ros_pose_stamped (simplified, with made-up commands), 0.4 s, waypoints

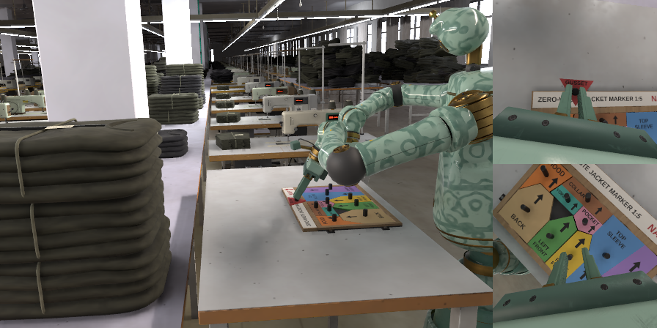R 444 -80 82, 2 39 -92, 100 -6 -1, 28. L 532 152 81, 47 15 -87, 30 -95 0, 13. Base. Camera 94 1424 491, 42 -88 -23, -91 -42 -3
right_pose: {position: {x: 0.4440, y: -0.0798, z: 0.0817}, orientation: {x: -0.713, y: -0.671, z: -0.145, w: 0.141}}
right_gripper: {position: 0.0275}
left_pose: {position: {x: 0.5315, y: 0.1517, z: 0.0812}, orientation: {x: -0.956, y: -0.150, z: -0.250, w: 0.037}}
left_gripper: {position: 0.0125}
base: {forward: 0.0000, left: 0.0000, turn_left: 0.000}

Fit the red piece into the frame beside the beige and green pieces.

right_pose: {position: {x: 0.4729, y: -0.1093, z: 0.0855}, orientation: {x: -0.714, y: -0.671, z: -0.144, w: 0.139}}
left_pose: {position: {x: 0.4486, y: 0.0722, z: 0.0799}, orientation: {x: -0.955, y: -0.164, z: -0.244, w: 0.042}}
left_gripper: {position: 0.0000}
base: {forward: 0.0001, left: 0.0000, turn_left: 0.000}
